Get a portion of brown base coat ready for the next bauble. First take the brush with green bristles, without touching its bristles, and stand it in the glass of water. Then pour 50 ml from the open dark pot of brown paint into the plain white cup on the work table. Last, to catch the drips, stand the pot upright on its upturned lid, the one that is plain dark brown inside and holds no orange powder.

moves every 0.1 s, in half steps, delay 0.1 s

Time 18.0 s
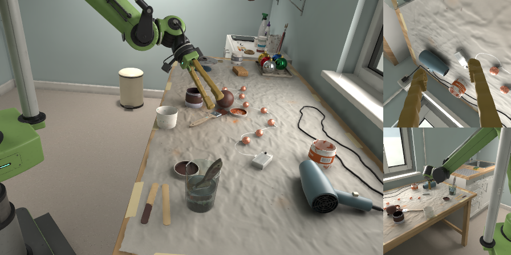C529 R524588454556567451485567573070e380466454

R499502565558534482500
R496502563558536485500
R496502563557536486505
R494502564556536488500
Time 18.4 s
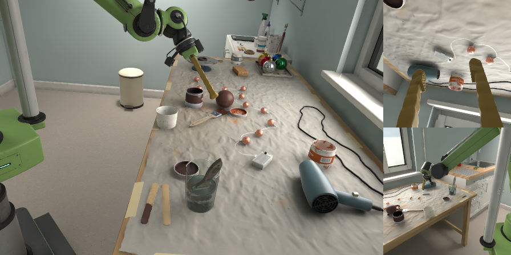C529 R524588468555577467514530594074e377464454

R490502563556538491503
R489504562558540495500
R487504563556540496500
R484502563557542499500
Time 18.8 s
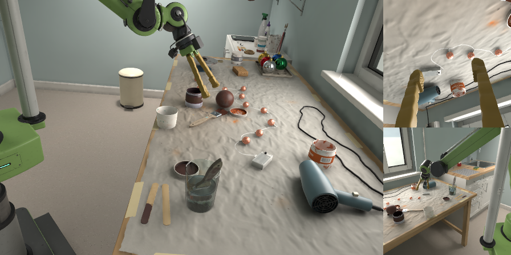C529 R523589481553583485543489590080e375464454

R483504562556542503504
R481504561554542505500
R480506562553544506503
R476504561553544509500
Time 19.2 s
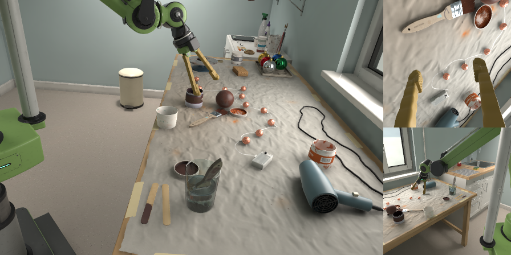C529 R520590494550587503568459561085e374463453

R476506558553544512500
R476506558552542516500
R473506559551542518504
R470508559548544521500
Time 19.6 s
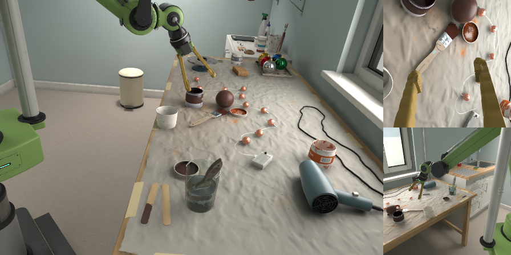C529 R515592507546587521586451517088e373463454

R467508559548542524500
R470512559547540525500
R470516559544540525504
R472522563542538528500
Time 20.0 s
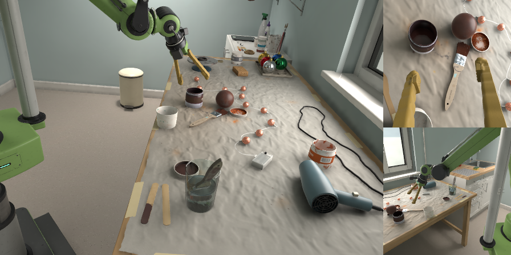C529 R509594519541584537591468473092e374463454

R477528565540534527500
R487536560533528523500
R494540556524522518500
R501536541515514510500
